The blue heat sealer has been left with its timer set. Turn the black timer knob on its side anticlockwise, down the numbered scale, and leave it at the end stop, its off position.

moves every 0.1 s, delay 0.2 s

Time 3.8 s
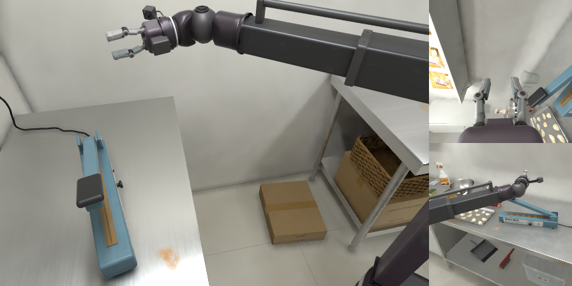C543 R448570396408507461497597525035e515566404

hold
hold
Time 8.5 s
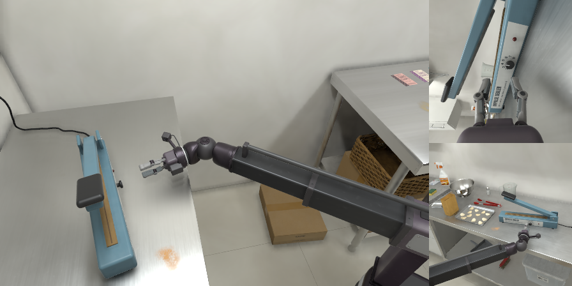C543 R447666396409508460497597525035e514662404

hold
hold
R492506497501500497500
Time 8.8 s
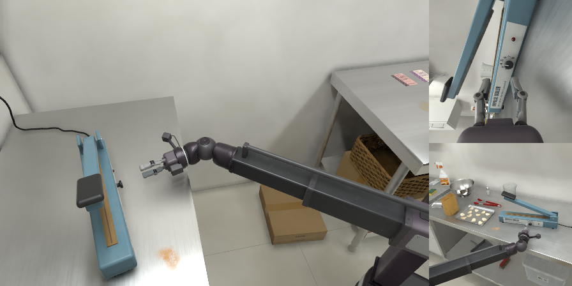C543 R447666396409508460497597525035e514662404

R483511494503500494500
R477514492503500493500
R476513492503500493500
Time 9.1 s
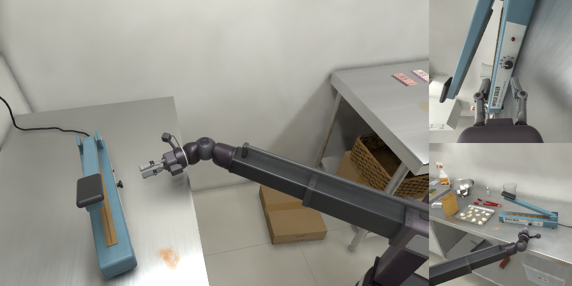C543 R446667396409510460499597526035e513662404

R477509491502500495500
R480505491501500497500
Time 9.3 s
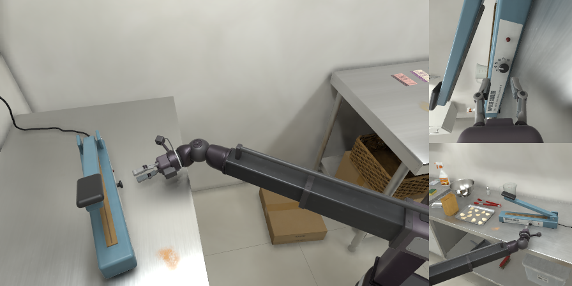C543 R441670394410515460504596528035e508662403

R485502493
R489501495
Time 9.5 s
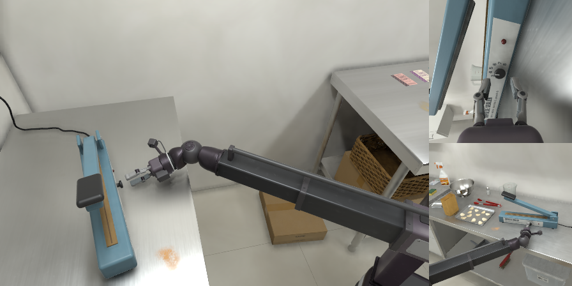C543 R436672392410520460508595530035e503662401

R493500497
hold
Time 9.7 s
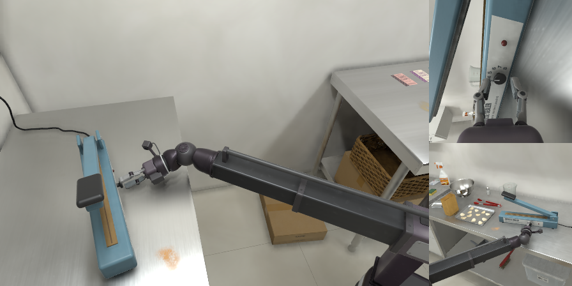C543 R433672390411521460509595530035e499662400

R499500500
hold
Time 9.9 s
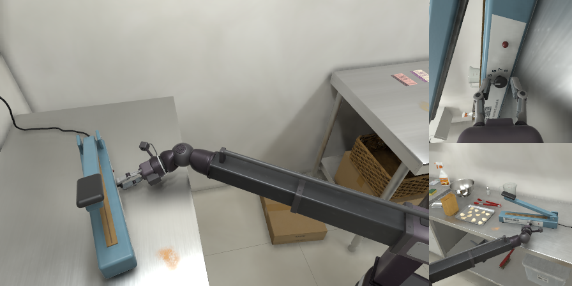C543 R431673390411521460509595530035e498662399

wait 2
R500500499500500500465
hold
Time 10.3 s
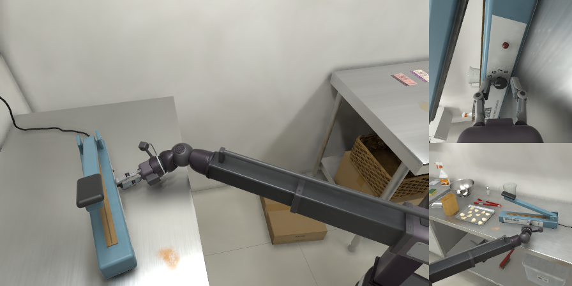C543 R431673390411521460509595530035e497662399

R500500500501500500500
R500500500504499502500
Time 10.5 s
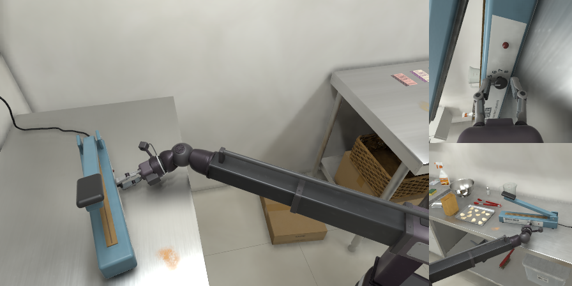C543 R431673390411521460509595530033e497662399

R500499500512497505500
R500499500520495509500
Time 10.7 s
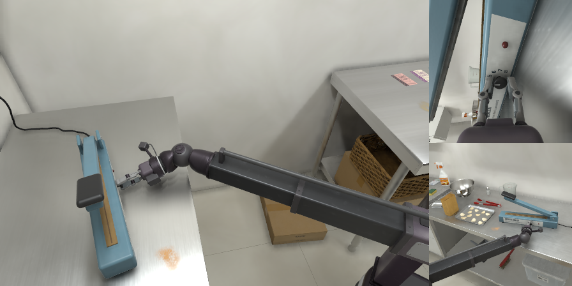C543 R431673390411521460509595530023e498662399

R500499500530492514500
R500499500538491517500
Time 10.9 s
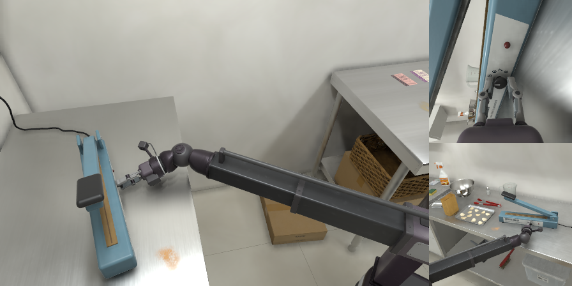C543 R431673390411522460507594534023e497662399

R500499500541490519500
R500499500542489519500
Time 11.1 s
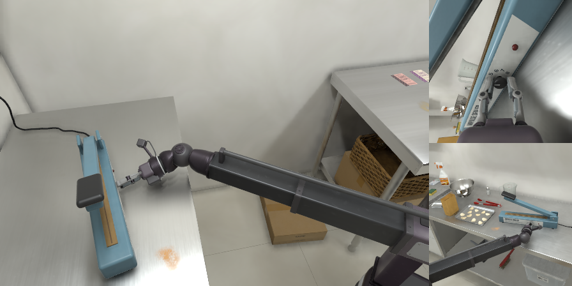C543 R431673390411522461499586550023e497662399

R500499500542488519500
R500499500543489519500
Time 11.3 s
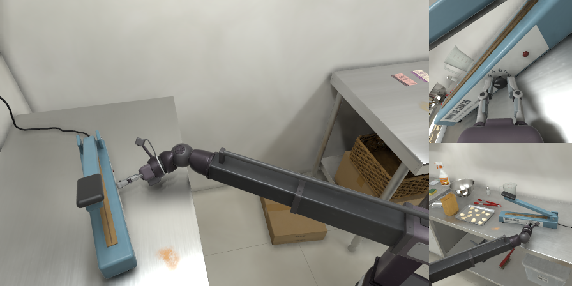C543 R431673390410522461481561577023e498662399

R500499500543489519500
R501499500543489519500
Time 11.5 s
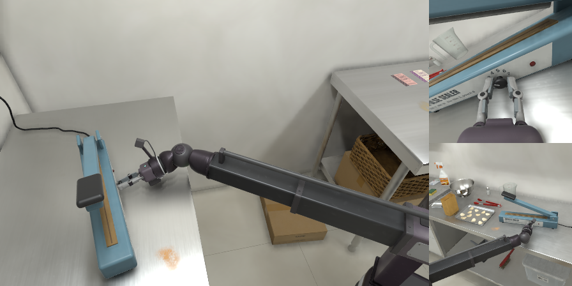C543 R431673390410522461471539588023e497662399

R501499500542489519500
R501499500543489519500
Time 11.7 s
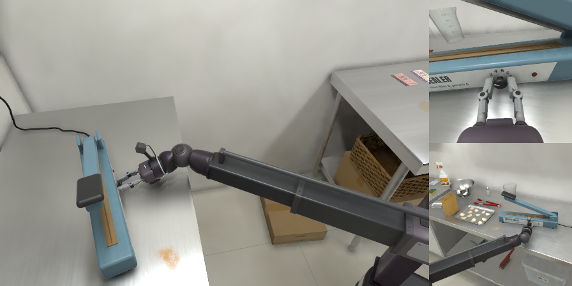C543 R431673389410521461462505592023e497662399

R501500500541490518500
R501500500536491516500
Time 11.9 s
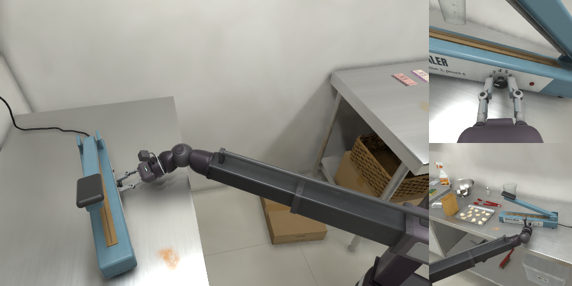C543 R431673389410521461456463582023e497662399

R501500501530492513500
R501500500525494511500
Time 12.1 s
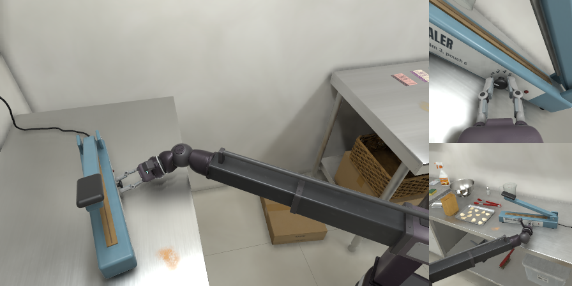C543 R431673389411521461456441568023e497662399

R500500500520495508500
R500500500515496506500
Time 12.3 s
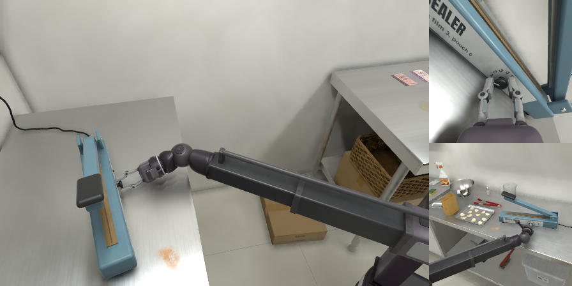C543 R431673389411521460461419544023e497662399

R500500501510498504500
hold
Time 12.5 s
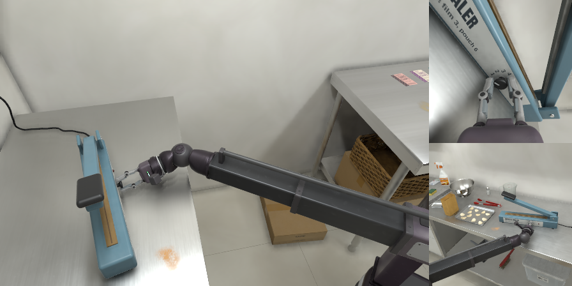C543 R431673389411521460465411530023e497662399

hold
R500499500501500501510
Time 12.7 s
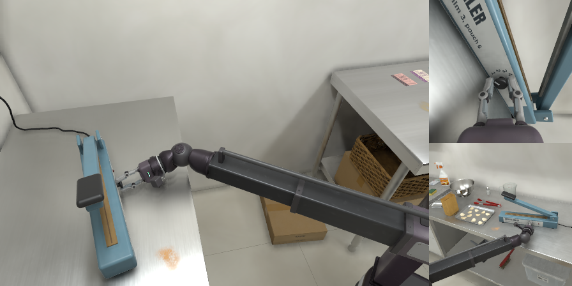C543 R431673389411522460467408523023e497662399

hold
hold
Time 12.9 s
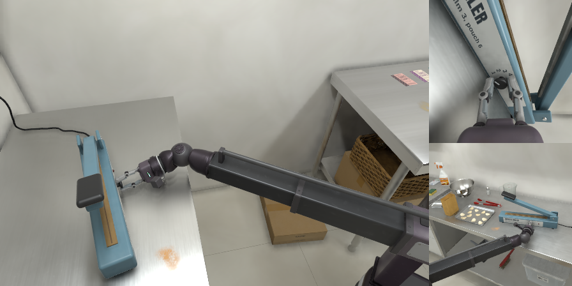C543 R431673389411522460468408522023e497662399

hold
R501500500
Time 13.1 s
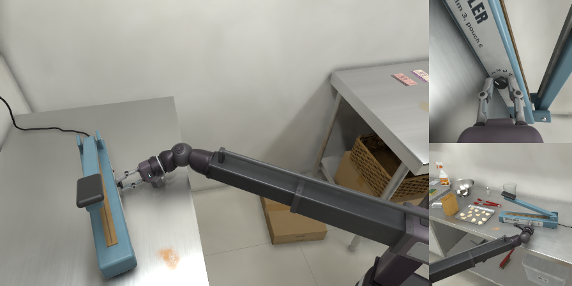C543 R431673390411521460468408521027e497662399

R507499503
R515498506499500501500
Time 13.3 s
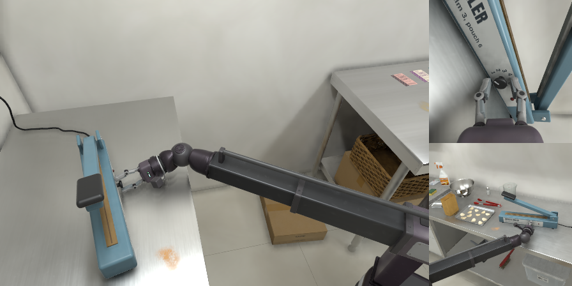C543 R431673390411521460469407521033e497662399

R524494510498500503500
R530490513498500505500
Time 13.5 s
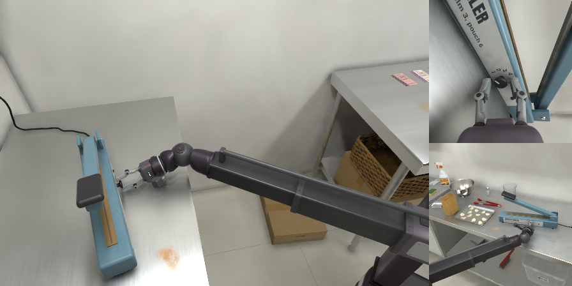C543 R432673390411521460469407521033e498662400

R534487515497500507500
R533487514497500507517
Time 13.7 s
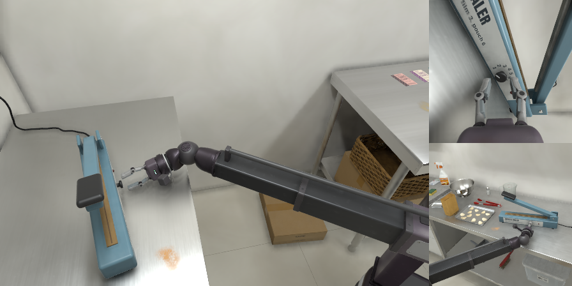C543 R437672392410519460470407522033e503662401

R527489512497500506500
R520492509498500504500
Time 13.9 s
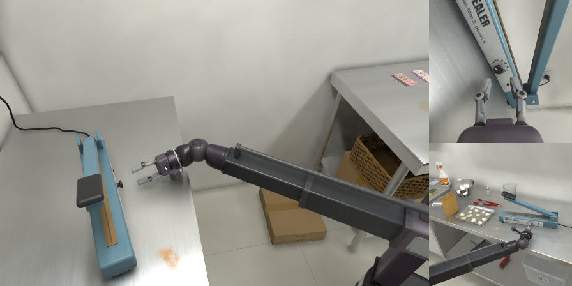C543 R442670395410515460474406524033e511662404

R512495506499500503500
R506497503
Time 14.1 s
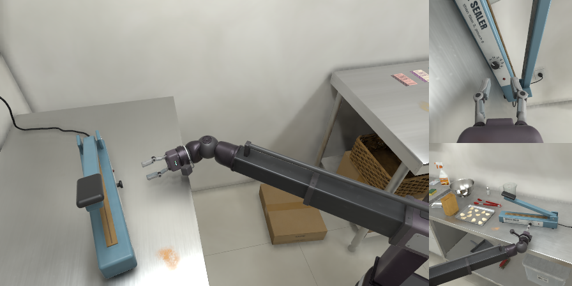C543 R450666398409509459479406526038e517662406

hold
hold
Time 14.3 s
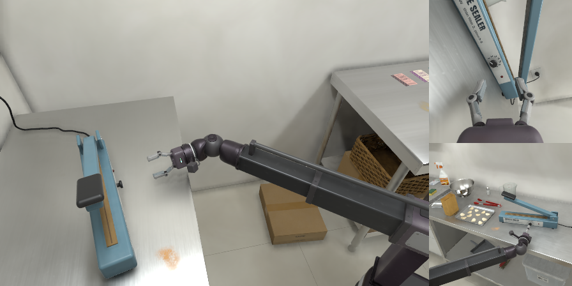C543 R453665400409506459481406527050e520662407

hold
hold
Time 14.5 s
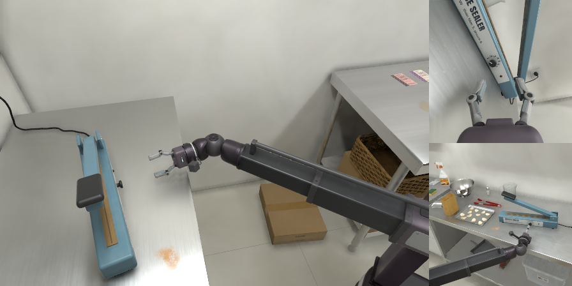C543 R454665400409506459482405527050e520662408

hold
hold
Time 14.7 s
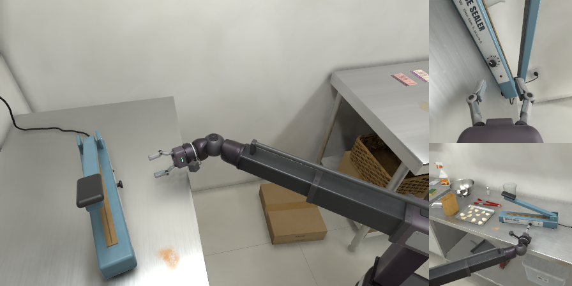C543 R454665400409506459482405527050e520662408

hold
hold
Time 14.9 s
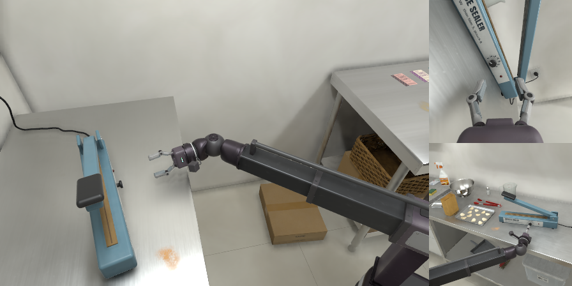C543 R454665400409506459482405527050e520662408

hold
hold
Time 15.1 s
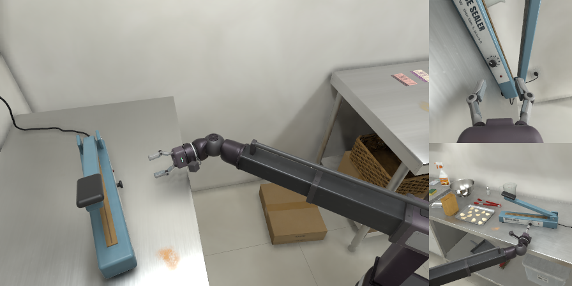C543 R454665400409506459482405527050e520662408

done
